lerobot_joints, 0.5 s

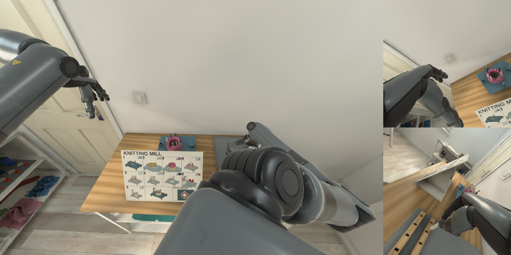R joints -53 30 46 106 94 -75 -78, 123 -570 954, 0 0 -100, 87 49 0, 0, tips 24 38 123, 24 55 123, 6 44 75, -13 41 67. L joints 94 8 -53 64 68 -74 23, 603 -233 1331, 0 1 -100, -65 76 0, 96, tips 17 13 122, 29 -106 123, 6 -107 125, -18 -107 121. Torso joints 827. Base. Head -58 42. Camera 94 -71 1588, 39 -63 -67, -85 -53 0
{"right_j1.pos": -53.4, "right_j2.pos": 29.7, "right_j3.pos": 46.5, "right_j4.pos": 106.4, "right_j5.pos": 93.8, "right_j6.pos": -75.4, "right_j7.pos": -78.3, "right_grip.pos": 0, "right_thumb_x.pos": 24.4, "right_thumb_y.pos": 38.5, "right_thumb_z.pos": 123.4, "right_index_x.pos": 24.3, "right_index_y.pos": 55.2, "right_index_z.pos": 123.0, "right_middle_x.pos": 5.6, "right_middle_y.pos": 44.2, "right_middle_z.pos": 75.1, "right_ring_x.pos": -13.1, "right_ring_y.pos": 40.5, "right_ring_z.pos": 66.8, "left_j1.pos": 94.4, "left_j2.pos": 7.7, "left_j3.pos": -52.6, "left_j4.pos": 63.8, "left_j5.pos": 67.6, "left_j6.pos": -74.3, "left_j7.pos": 23.0, "left_grip.pos": 100, "left_thumb_x.pos": 16.9, "left_thumb_y.pos": 12.7, "left_thumb_z.pos": 122.0, "left_index_x.pos": 29.1, "left_index_y.pos": -106.0, "left_index_z.pos": 123.5, "left_middle_x.pos": 5.6, "left_middle_y.pos": -106.9, "left_middle_z.pos": 124.6, "left_ring_x.pos": -18.0, "left_ring_y.pos": -107.0, "left_ring_z.pos": 121.0, "t1.pos": 826.6, "forward.pos": 0.0, "left.pos": 0.0, "turn_left.pos": 0.0, "pan.pos": -58.0, "tilt.pos": 42.1}

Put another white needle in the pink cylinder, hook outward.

{"right_j1.pos": -45.7, "right_j2.pos": 35.3, "right_j3.pos": 45.6, "right_j4.pos": 112.1, "right_j5.pos": 85.3, "right_j6.pos": -71.2, "right_j7.pos": -53.2, "right_grip.pos": 0, "right_thumb_x.pos": 24.8, "right_thumb_y.pos": 43.3, "right_thumb_z.pos": 121.8, "right_index_x.pos": 23.8, "right_index_y.pos": 51.6, "right_index_z.pos": 121.9, "right_middle_x.pos": 5.6, "right_middle_y.pos": 44.3, "right_middle_z.pos": 75.1, "right_ring_x.pos": -13.1, "right_ring_y.pos": 40.5, "right_ring_z.pos": 66.0, "left_j1.pos": 94.4, "left_j2.pos": 7.8, "left_j3.pos": -52.6, "left_j4.pos": 63.8, "left_j5.pos": 67.6, "left_j6.pos": -74.3, "left_j7.pos": 23.0, "left_grip.pos": 100, "left_thumb_x.pos": 16.9, "left_thumb_y.pos": 12.7, "left_thumb_z.pos": 122.0, "left_index_x.pos": 29.1, "left_index_y.pos": -106.0, "left_index_z.pos": 123.5, "left_middle_x.pos": 5.6, "left_middle_y.pos": -106.9, "left_middle_z.pos": 124.6, "left_ring_x.pos": -18.0, "left_ring_y.pos": -107.0, "left_ring_z.pos": 121.0, "t1.pos": 826.0, "forward.pos": 0.1, "left.pos": 0.0, "turn_left.pos": 0.0, "pan.pos": -58.0, "tilt.pos": 42.1}
